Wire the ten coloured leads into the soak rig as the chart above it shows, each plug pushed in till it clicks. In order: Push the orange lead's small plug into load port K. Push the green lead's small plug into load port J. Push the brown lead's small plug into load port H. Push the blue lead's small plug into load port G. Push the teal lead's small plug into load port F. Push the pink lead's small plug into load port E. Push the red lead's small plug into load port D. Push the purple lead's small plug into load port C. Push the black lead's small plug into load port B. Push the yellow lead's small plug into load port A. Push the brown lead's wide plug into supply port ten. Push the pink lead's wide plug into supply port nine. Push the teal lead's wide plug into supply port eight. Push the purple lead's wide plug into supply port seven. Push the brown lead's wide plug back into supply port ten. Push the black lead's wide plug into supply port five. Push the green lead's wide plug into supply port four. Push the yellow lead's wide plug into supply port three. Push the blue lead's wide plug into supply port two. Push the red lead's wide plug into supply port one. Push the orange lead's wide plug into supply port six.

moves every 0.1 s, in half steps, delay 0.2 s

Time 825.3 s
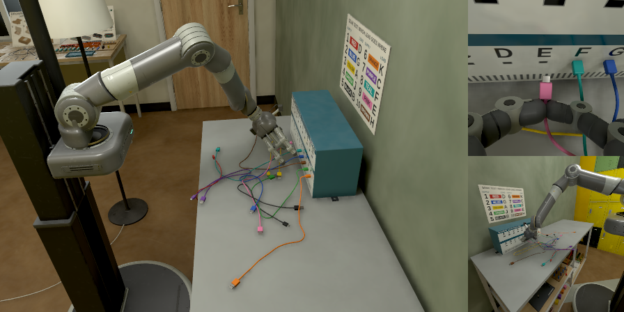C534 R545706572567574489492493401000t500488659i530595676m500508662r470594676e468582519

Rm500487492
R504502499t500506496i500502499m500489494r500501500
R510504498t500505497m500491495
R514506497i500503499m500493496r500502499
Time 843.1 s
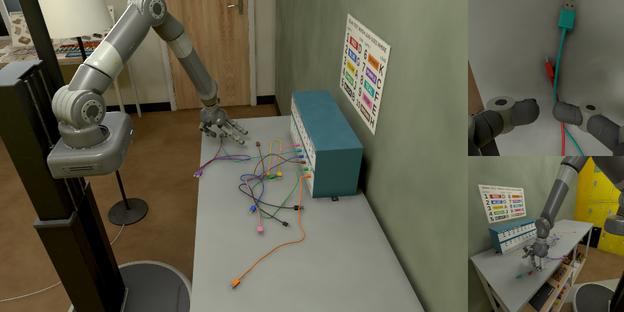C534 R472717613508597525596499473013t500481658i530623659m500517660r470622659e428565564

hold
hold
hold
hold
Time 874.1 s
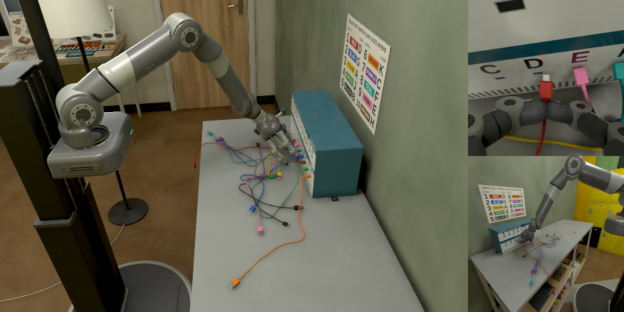C534 R550710582568573505491514401000t500489659i530594676m500508662r470594677e458579542

R494500499m500492495
R488500501498500500500t500505497i500501500r500501499
R488498501490498500500t500503498i500503499m500495497r500504498
R494496499482498502500i500508496r500509496
R500494502478498503500i500510495r500511495
R503496503480498502500i500510494r500510495
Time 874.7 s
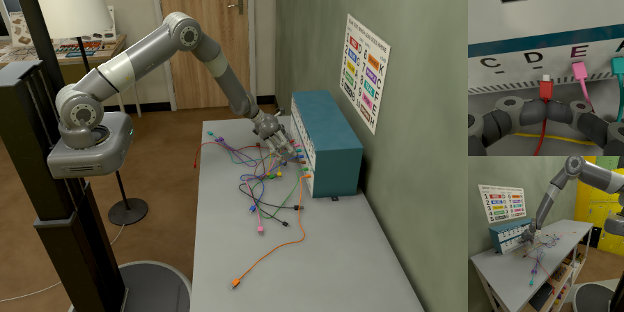C534 R548710582568573503492511401000t500489659i530596676m500508662r470595676e456578544

R506496501486500501500i500507496r500507496
R510496500490500500500i500505497
Rr500503498
hold
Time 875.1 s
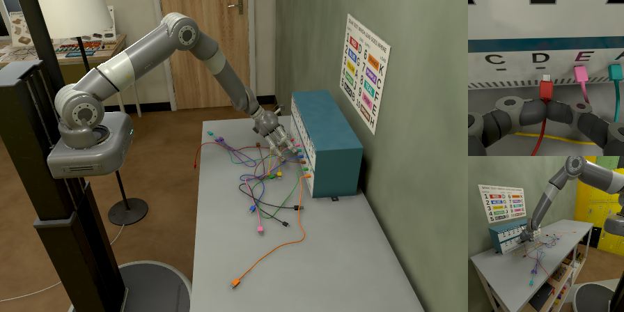C534 R548709582567574493493497400000t500489659i530606670m500508662r470607670e454580548

Ri500501499
Ri500501499r500501499
hold
hold
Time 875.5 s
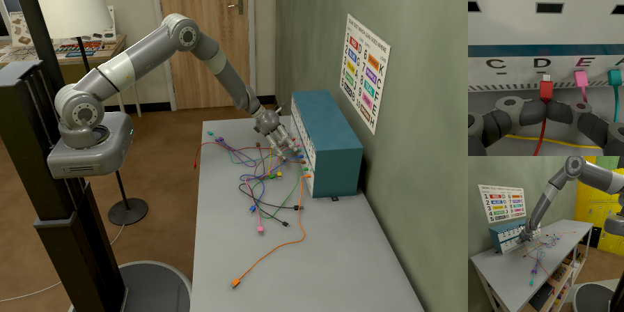C534 R549709582567574492493495400000t500489659i530609669m500508662r470609669e455581548

R503502505500506500500
R506506511500510500500
R506508509500508500500
R503506505
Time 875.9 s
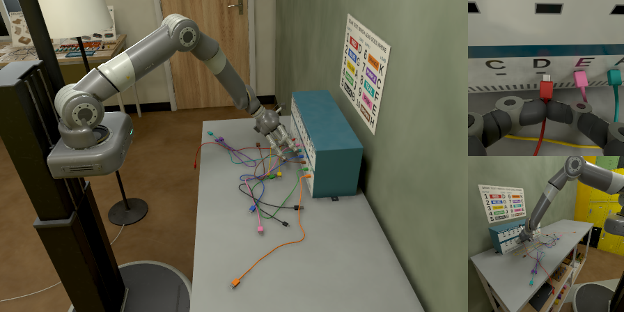C534 R550709582567574490491495400000t500489659i530610668m500508662r470610668e455581549

R502504502
R502504502
R502504502
R502504502
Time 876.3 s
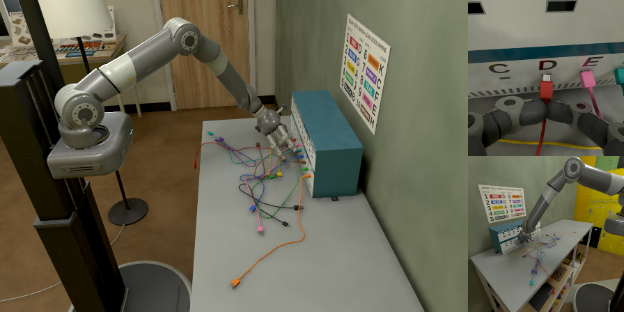C534 R551710583567574488488495401000t500489659i530610668m500508662r470610668e455584550

hold
hold
hold
hold
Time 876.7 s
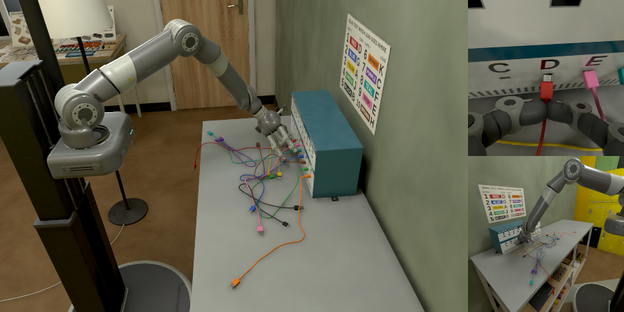C534 R551711584566574488488495401000t500489659i530610668m500508662r470610668e456585550

hold
R502498500
hold
hold
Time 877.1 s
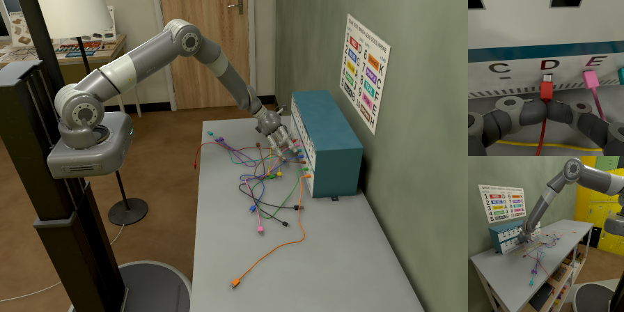C534 R551711584567574488488495401000t500489659i530610668m500508662r470610668e456585550

hold
R502496500
R504496499
R506494499
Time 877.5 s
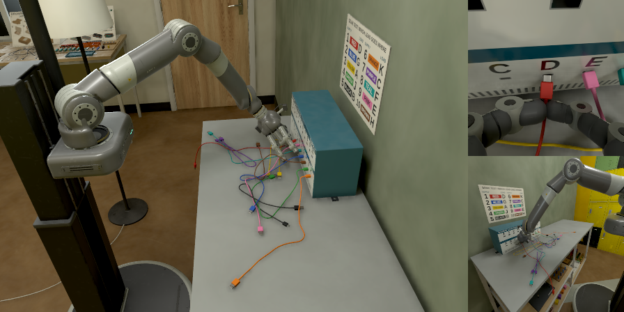C534 R551711584567574488488495401000t500489659i530610668m500508662r470610668e456585550

R506494499500500498500
R505494497500496490500
R503494495500494480500
R503490493498494474500
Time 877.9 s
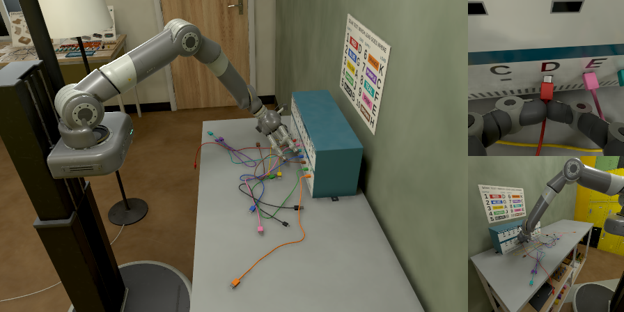C534 R551711584567574488488495401000t500489659i530610668m500508662r470610668e456585550

R503490495498492474500
R505490495498492474500
R505488495500492471500
R507486494500492471500
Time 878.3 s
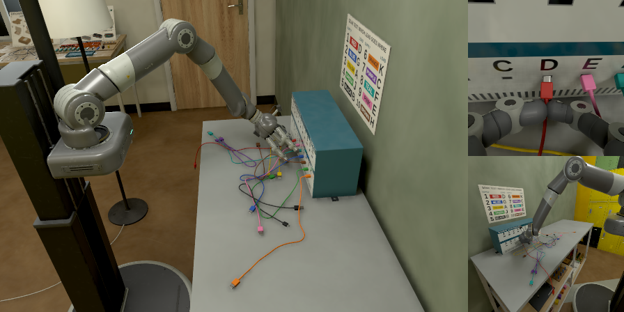C534 R551710583578562492493496400000t500489658i530610668m500509662r470610668e451586557

R509484496500492471500
R511480496500492471500
R513478495500494473500
R514482497500496482500
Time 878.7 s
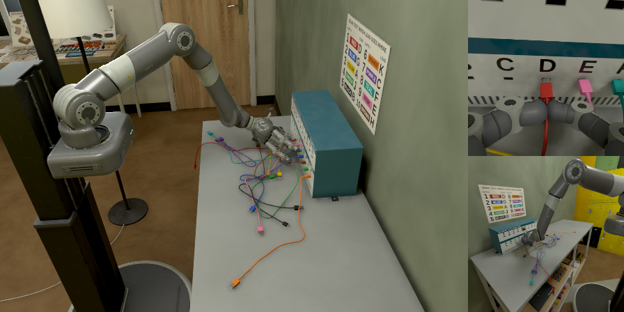C534 R551709583589546497498497400000t500489658i530610668m500509662r470610668e449590561

hold
hold
R510492498
R506498499500500498500
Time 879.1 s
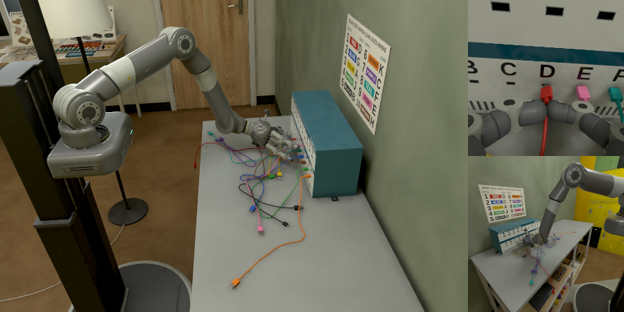C534 R551707583593536500501497400000t500488658i530610668m500510662r470610668e449593563

R504510499500502508500
R504512499498504519500
R504508499497504525500
R506506499500504527500
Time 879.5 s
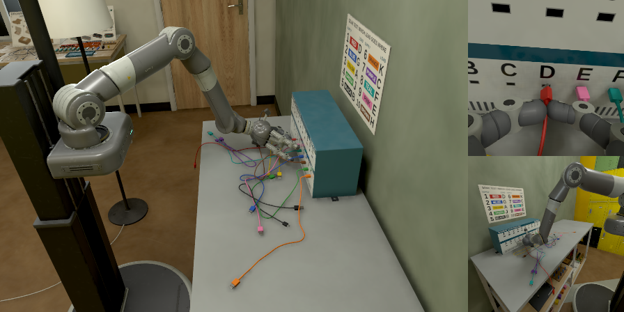C534 R551707583593537500501496400000t500488658i530610668m500510662r470610668e449592562

R506506499500504527500
R506504499498504527500
R506502499498504527500
R504502501500504527500
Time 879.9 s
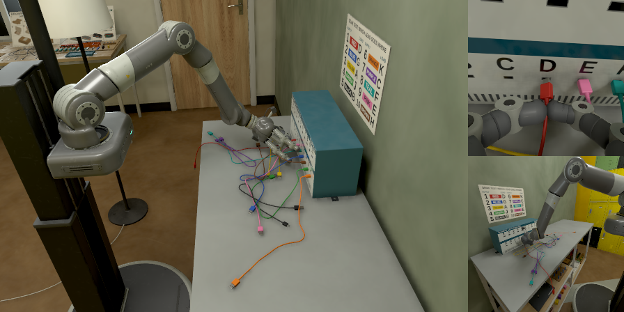C534 R551709583585552497499495400000t500489658i530610668m500510662r470610668e449587559

R506502501500504527500
R506502501499504525500
R504500501499502515500
hold
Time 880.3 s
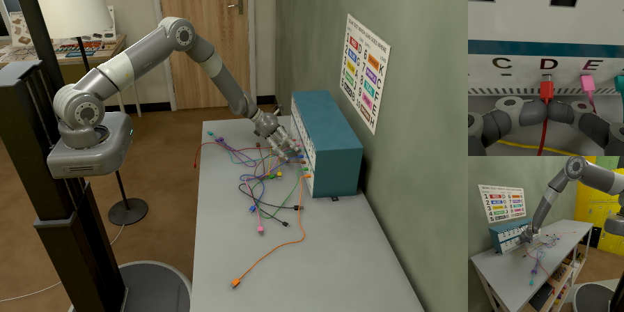C534 R551710583572569493496493400000t500489658i530610668m500509661r470610668e451584556

R506498499500500502500
hold
R503500497
hold
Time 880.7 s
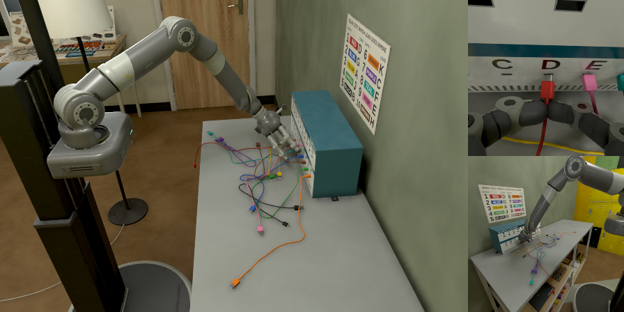C534 R551710583567573492496493400000t500489658i530610668m500509661r470610668e452583553

R502500498500500502500
R491498496501500504500
R476496495500500508500
R456492497501500516500
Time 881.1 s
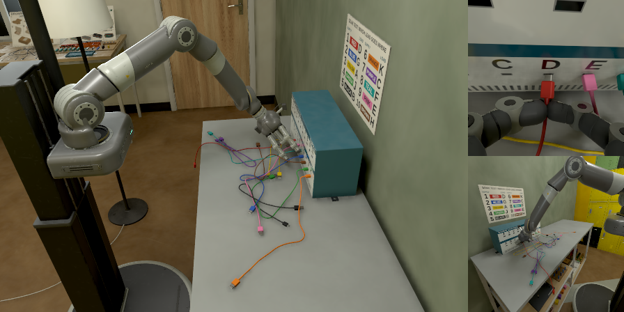C534 R550710583567574492496493400000t500489658i530610668m500509661r470610668e453583553

R444484498500502520500
R446460497501502522500
R449440501501500524500
R451438519500492520500
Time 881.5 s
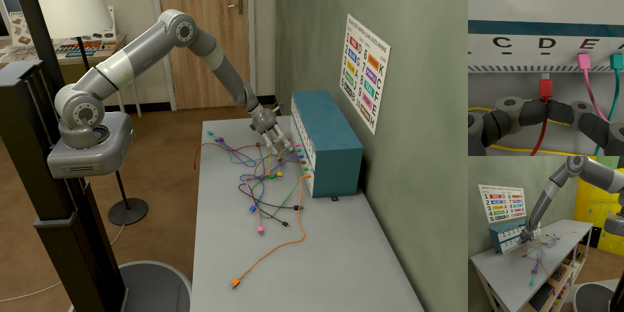C534 R542708583559580492496493400000t500489658i530610668m500509662r470610668e452576548

R451450539499484516500
R452474562499476513500
R454498573500470510500
R458516579500470510500
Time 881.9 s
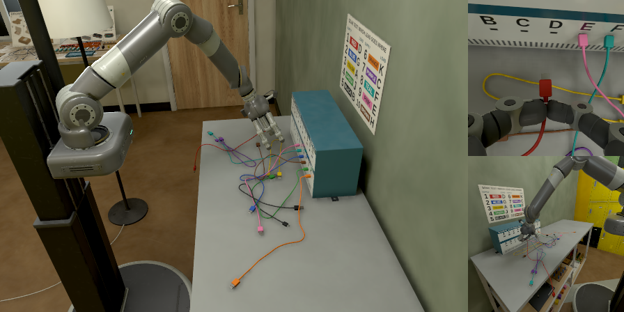C534 R531696587548588496503493400000t500489658i530610668m500509662r470610668e451565538

R463522577500472510500
R468528579500472510500
R469534576500472508500
R471542574498476509500
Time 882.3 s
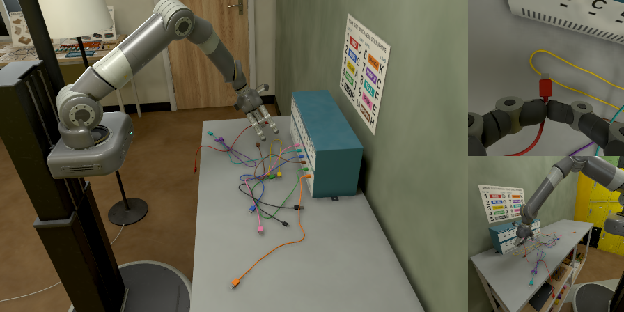C534 R521698604541591505526494404000t500489658i530610668m500509662r470610668e453569539

R476548569498478509500
R486554556500482508500
R494558540499488506500
R504552528
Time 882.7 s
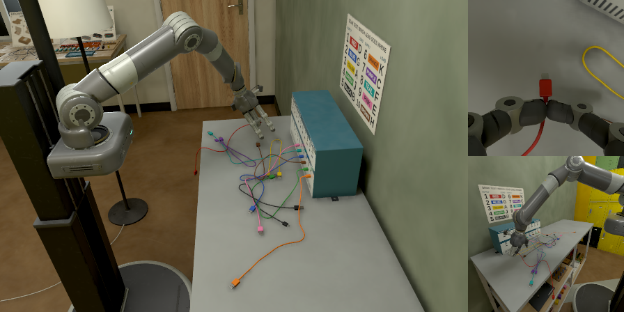C534 R515707621533594510544494410000t500489658i530610668m500509662r470610668e458581543

R511544524500498502500
R514530517
R515520511
R508508509t500501499i500504497m500497497r500504498
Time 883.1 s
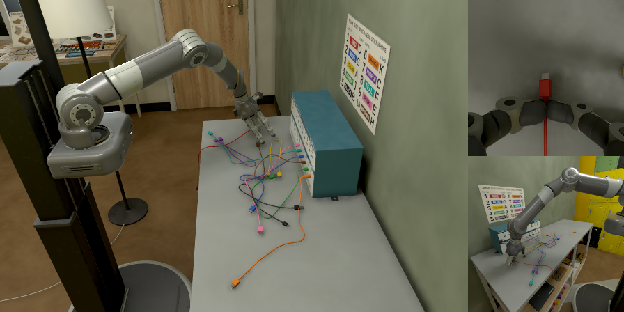C534 R515719628529595511549495413000t500489658i530610668m500509662r470610668e461596548

Rt500496499i500510493m500503498r500508494
R502502500502498500500t500493500i500512491m500507499r500512491
Rt500493500i500510492m500507498
Rt500494500i500506495
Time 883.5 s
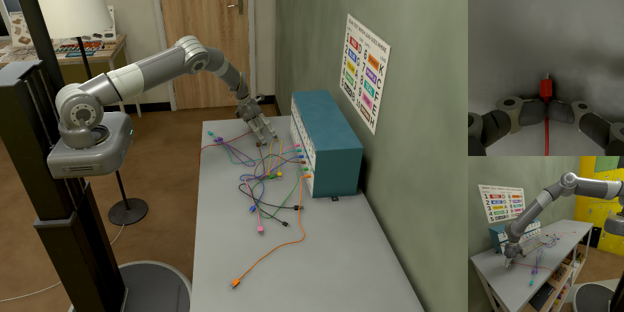C534 R517721630529595510549495413000t500488658i530614665m500511662r470615665e461600550

Rt500497500m500502500r500502498
Rt500499500
hold
hold
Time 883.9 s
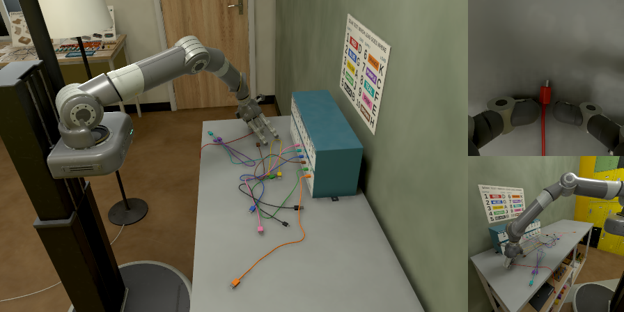C534 R517722630529595511550495413013t500481658i530624657m500517660r470624658e461600549

hold
R498492498e495488505
R493486495e495480503
R488482492
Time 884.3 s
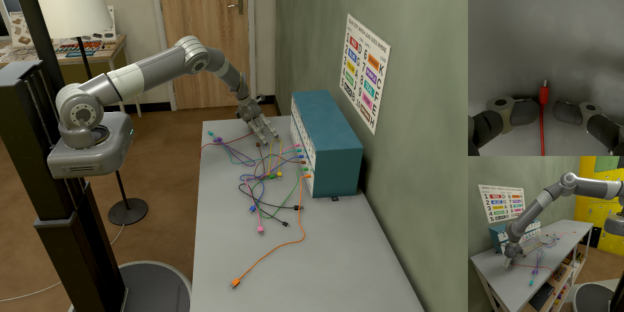C534 R517721630529595511550495413013t500481658i530625657m500517660r470624657e461600549

R483484489
R481482488497502505500
R479486488494502510500
R486492493496502509500
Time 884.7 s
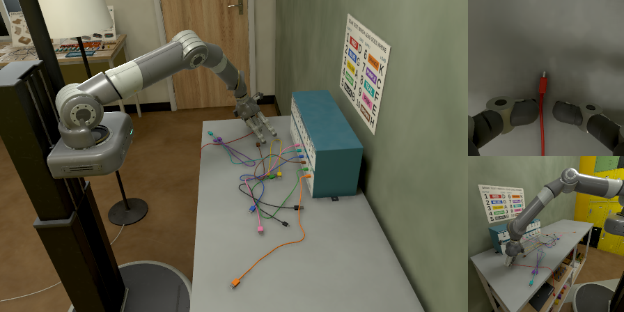C534 R515718629529595512550495413013t500481658i530625657m500517660r470624657e460594549

hold
hold
hold
hold
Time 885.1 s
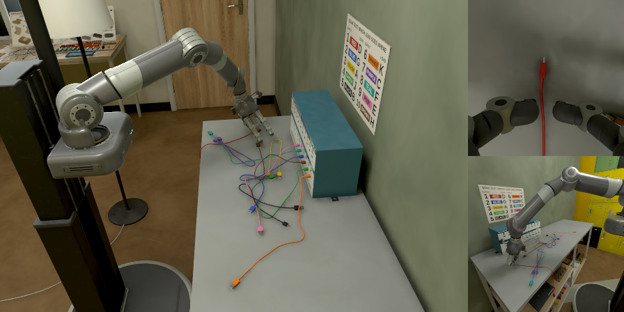C534 R512716627524597509549496413013t500481658i530625657m500517660r470624657e460593547

hold
hold
hold
hold
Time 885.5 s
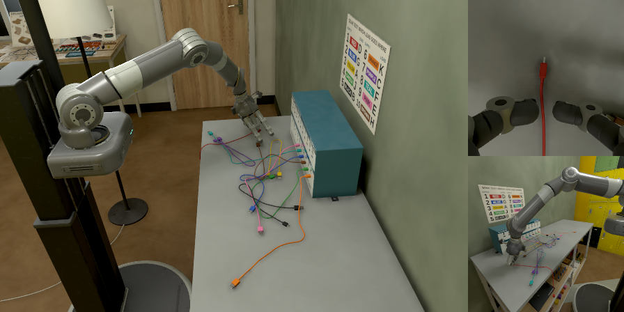C534 R512716627524597509549496413013t500481658i530625657m500517660r470624657e460593547

hold
hold
hold
hold
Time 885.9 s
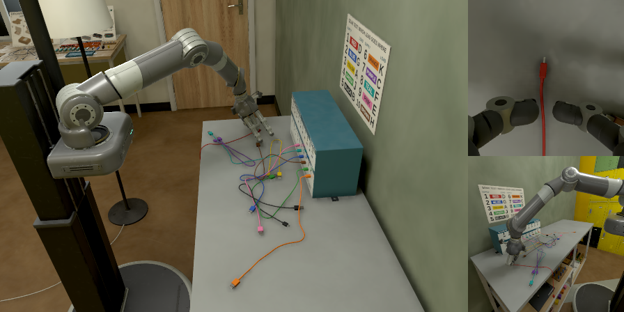C534 R512716627524597509549496413013t500481658i530625657m500517660r470624657e460593547

hold
R512512508500508500500
R524524515500514500500
R519528514
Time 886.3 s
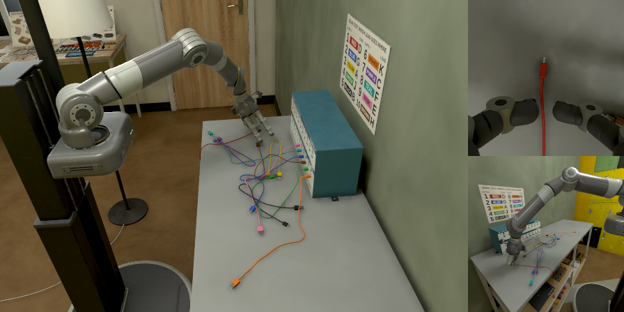C534 R512716627524597508548496412013t500481658i530625657m500517660r470624657e460593547

R510520508
R504514501
R502510500
R502506502
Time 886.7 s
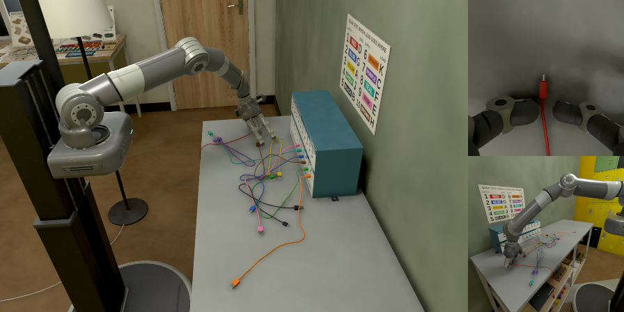C534 R516722630524597507543495410013t500481658i530625657m500517660r470624657e460601551

hold
hold
Rt500505500m500496500
Rm500495500
Rt500505500m500495500
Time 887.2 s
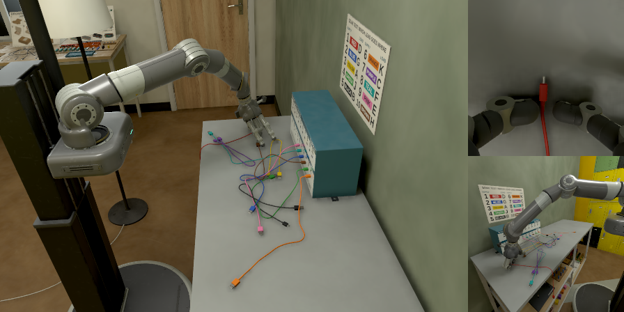C534 R516723630525597507543496410013t500481658i530625657m500517660r470624657e460603551

Rt500504500m500495500
Rt500504500m500495500
Rt500504500m500495500
Rt500501500m500494500
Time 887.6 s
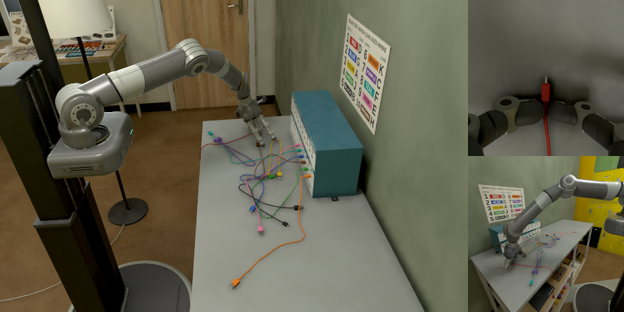C534 R516723630525597507543496410002t500486658i530625657m500511660r470624657e460603551

R500494498t500499499m500494499
R500486498t500501499m500498498
R500480500t500505497i500497502m500494495r500498502
R500478500t500506497i500493506m500493495r500493505
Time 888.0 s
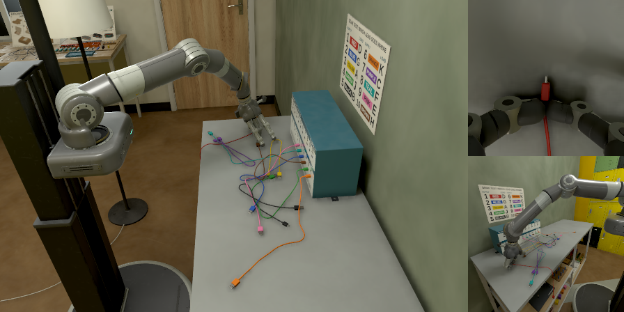C534 R516722630525597507543495410000t500486659i530625657m500508662r470624657e460602551

Ri500493506m500493496r500493506
R500496500i500494505m500494497r500492506
Ri500493505r500494504
Rt500504498r500495504
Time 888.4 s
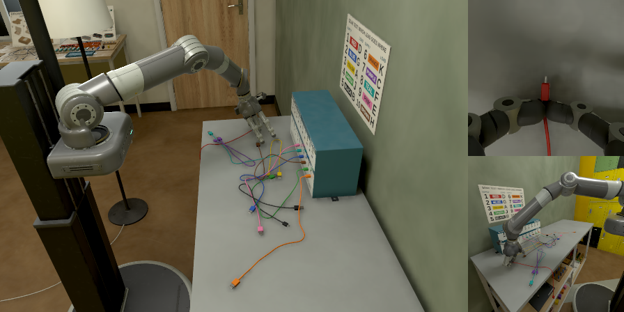C534 R516719630525597507543495410000t500487658i530619661m500508661r470619661e460599550

R500502500
R500510500
R500518500
R500518500
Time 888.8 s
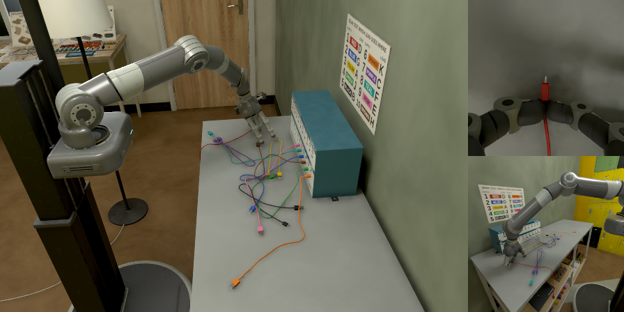C534 R516719630525597507543496410000t500487658i530613666m500508661r470613666e460600550

R500514500
R500510500t500502498i500503498m500497497r500502498
R500508498t500499499i500508494m500502498r500507494
Rt500496499i500511492m500506499r500509493
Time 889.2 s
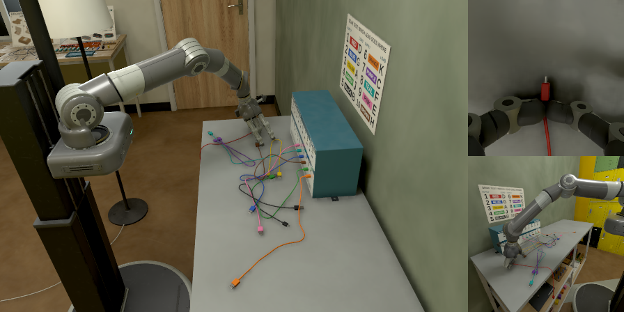C534 R516722630525597507543495410000t500487658i530613666m500508661r470614666e460602551

Rt500495500i500509493m500507500r500506495
Rr500506495
Rm500502500r500503498
Ri500501499
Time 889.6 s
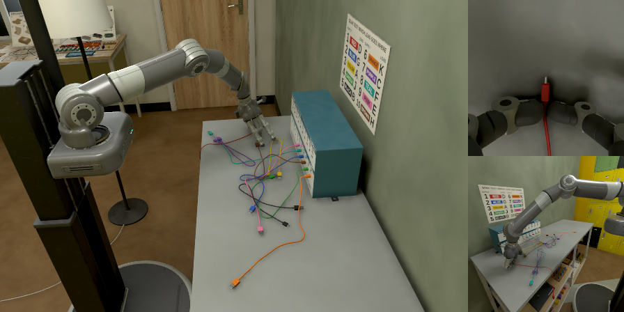C534 R516723630525597506543495410005t500484657i530624658m500513660r470622659e460603551

hold
R500500500i500502498
R498502498t500504500m500496500
Rt500505500m500495500
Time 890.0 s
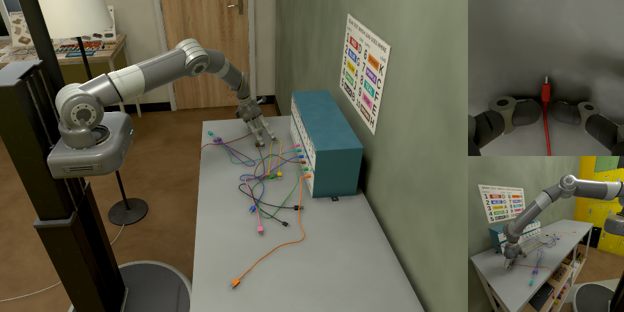C534 R516723630525597507543495410009t500482657i530623658m500515660r470625657e460603551

R500502498i500502498
Rt500504500m500495500
Rt500503501m500495500
Rt500503501m500495500
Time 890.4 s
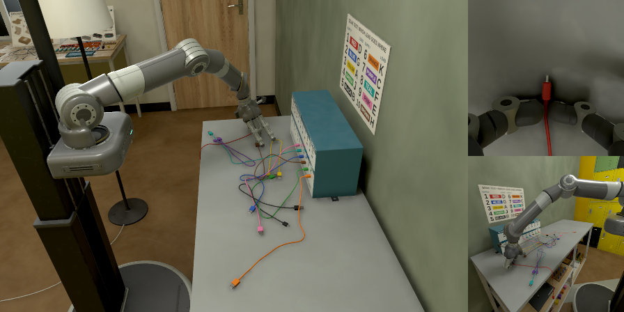C534 R516723630525597507543496410001t500486657i530623659m500511660r470625657e460603551

Rt500504500m500494499
Rt500502498i500502498m500494497r500499501
Rt500508495i500499501m500485491r500494505
Rt500514491i500495504m500478484r500493506
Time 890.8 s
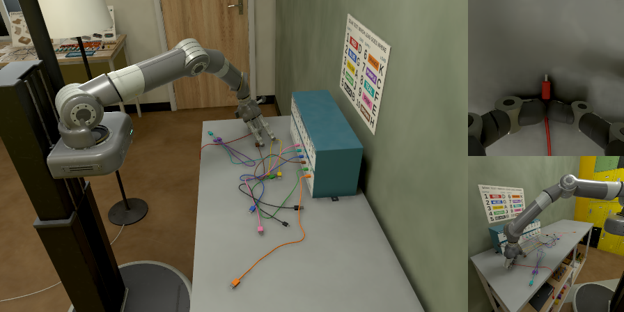C534 R516723630525597507543496410000t500488658i530622659m500509661r470625657e460602551

Rt500515490i500492506m500477483r500492506
R500494500i500491507r500492506
R500488502i500492506r500492506
R500480502i500492505r500492506
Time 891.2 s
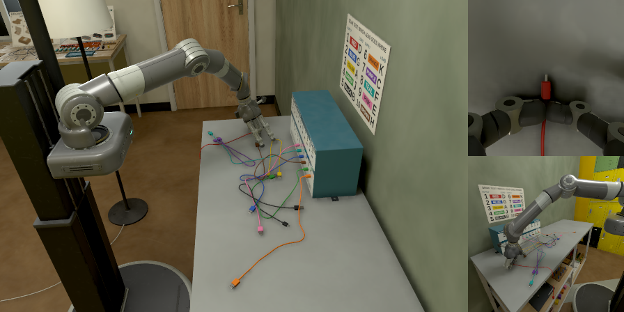C534 R516723629525597507543495410000t500489657i530615665m500507660r470620661e460603551

R500478500t500511493i500495503m500482488r500492505
R500484500t500508495i500494504m500487492r500492505
Rt500506497i500493504m500490495r500492505
Ri500496502m500490494r500492505
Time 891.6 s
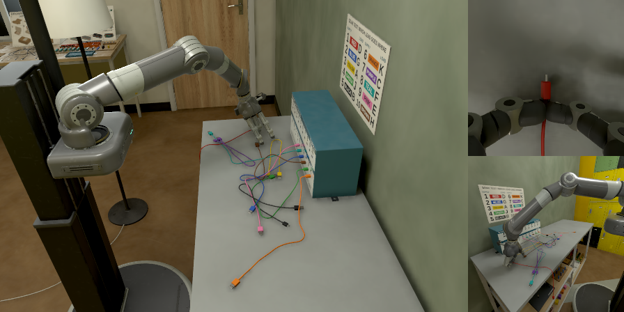C534 R516719630525597507543495410000t500489657i530607671m500507660r470610668e460600550

Ri500500499m500491495r500492505
Ri500500499r500493504
Ri500498501m500490494r500496502
Ri500495502m500489494
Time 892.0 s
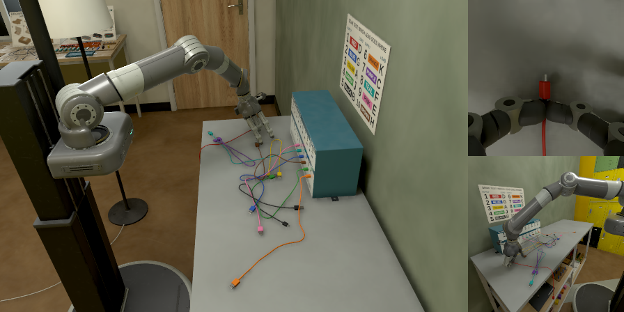C534 R516719630525597507543496410000t500488658i530602673m500507660r470601674e460600550

R500492498500502498500i500495502m500490494r500498501
R501470496502504498500t500505497i500495502m500491495r500498501
R502448491503504495500m500492496r500497501
R504432479503508493500
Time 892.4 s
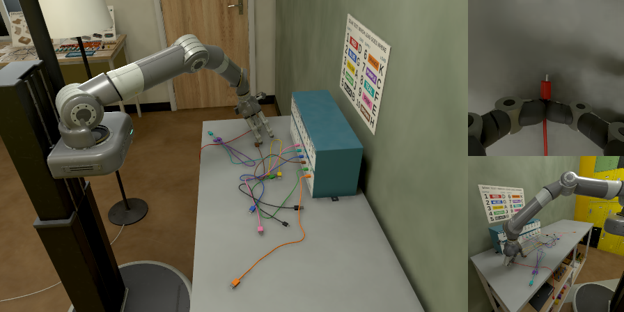C534 R516718629526596507542495410000t500488658i530597675m500507660r470597675e460599550

R506430462502512489500t500504497m500493496
R513438438505516485500t500505497i500499501m500492496
R519452418506522480500e466410483
R521466409504524479500m500492495
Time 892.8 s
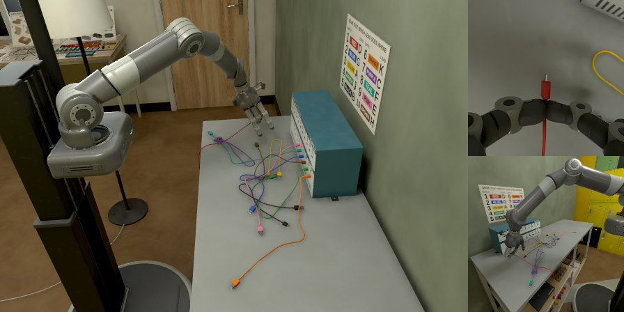C534 R517703623533594507535495407000t500488658i530596676m500507660r470595676e458585546

R520478412503526477500t500506496m500491494
R520488412501526475500m500490494
R521488409501526475500
R525484407499524476500
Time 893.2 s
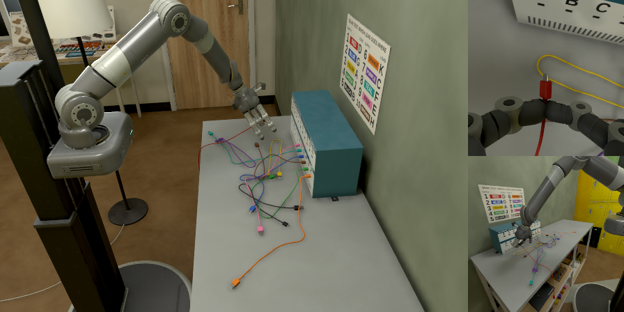C534 R522696603550587504516495401000t500488658i530595676m500507660r470595676e449567544

R535490417497522478500
R551514444499518484500
R564534472497512488500m500491495
R559540491496508493500t500505497m500492496
